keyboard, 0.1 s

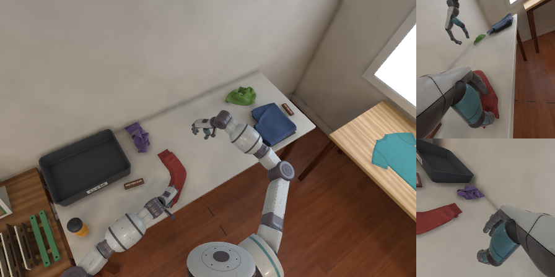R 70 1377 919, 0 100 0, -85 0 52, 50, tips 21 23 153, 29 94 155, 6 93 154. L -92 1516 538, 3 99 10, -37 10 -92, 52, tips 21 -22 153, 30 -94 154, 6 -94 154. Base. Camera 1546, 7 84 54, 100 -8 0

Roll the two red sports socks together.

L> f2
